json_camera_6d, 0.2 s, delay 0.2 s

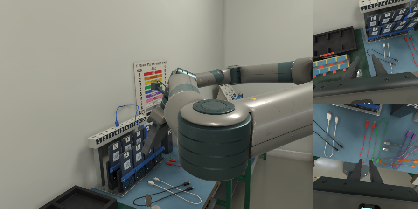R 193 147 1120, 20 97 14, 45 -22 87, 26. L -20 146 780, -36 81 46, 57 -20 80, 46. Base. Camera 566, -5 -98 -21
{"right": {"position": [0.193, 0.147, 1.120], "rotation": [-0.870, 0.112, 0.480, 0.450, -0.217, 0.866], "gripper": 0.026}, "left": {"position": [-0.020, 0.146, 0.780], "rotation": [-0.741, -0.552, 0.383, 0.565, -0.204, 0.799], "gripper": 0.046}, "base": [0.000, 0.000, 0.000]}

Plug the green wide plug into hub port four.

{"right": {"position": [0.275, 0.212, 1.152], "rotation": [-0.676, 0.555, 0.485, 0.448, -0.214, 0.868], "gripper": 0.026}, "left": {"position": [-0.020, 0.146, 0.780], "rotation": [-0.741, -0.552, 0.382, 0.565, -0.205, 0.799], "gripper": 0.046}, "base": [0.000, 0.000, 0.000]}
